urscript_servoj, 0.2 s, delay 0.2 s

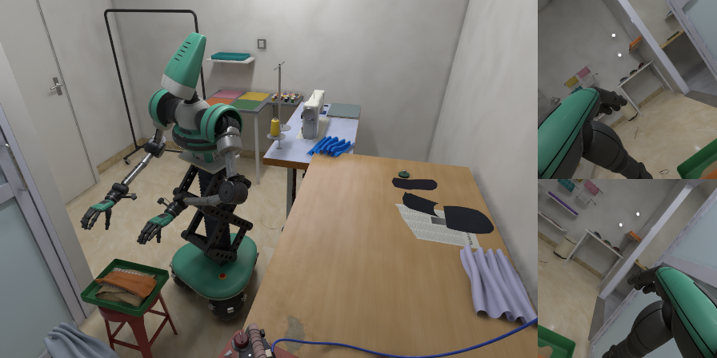R joints 6 30 -26 92 13 -3 15, 543 -148 765, 58 25 -77, 71 30 63, 96, tips 15 -12 123, 22 106 124, 4 107 126, -13 107 122, -28 104 102. L joints 38 39 -92 107 -43 -86 111, 440 117 765, 61 12 -78, -76 -17 -62, 96, tips 15 12 123, 21 -106 124, 4 -106 126, -12 -107 122, -28 -104 102. Torso joints 275. Base. Camera 946 1247 1731, -65 -56 -51, -65 76 -1
servoj([0.0972, 0.5288, -0.4528, 1.6072, 0.2233, -0.0539, 0.2617]) # right
rq_move(0) # right
set_thumb([0.015, -0.012, 0.123]) # right
set_index([0.022, 0.106, 0.124]) # right
set_middle([0.004, 0.107, 0.126]) # right
set_ring([-0.013, 0.107, 0.122]) # right
set_little([-0.028, 0.104, 0.102]) # right
servoj([0.6603, 0.6869, -1.6126, 1.8663, -0.7462, -1.5027, 1.9296]) # left
rq_move(0) # left
set_thumb([0.015, 0.012, 0.123]) # left
set_index([0.021, -0.106, 0.124]) # left
set_middle([0.004, -0.106, 0.126]) # left
set_ring([-0.012, -0.107, 0.122]) # left
set_little([-0.028, -0.104, 0.102]) # left
set_torso([0.275])
set_base([0.000, 0.000, 0.0000])

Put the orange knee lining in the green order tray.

servoj([0.1051, 0.5370, -0.4576, 1.6193, 0.2314, -0.0796, 0.2682]) # right
set_thumb([0.015, -0.013, 0.123]) # right
set_index([0.021, 0.106, 0.125]) # right
set_ring([-0.012, 0.107, 0.122]) # right
servoj([0.6645, 0.6939, -1.6055, 1.8782, -0.7264, -1.4964, 1.9164]) # left
set_ring([-0.012, -0.106, 0.121]) # left
set_little([-0.028, -0.104, 0.103]) # left
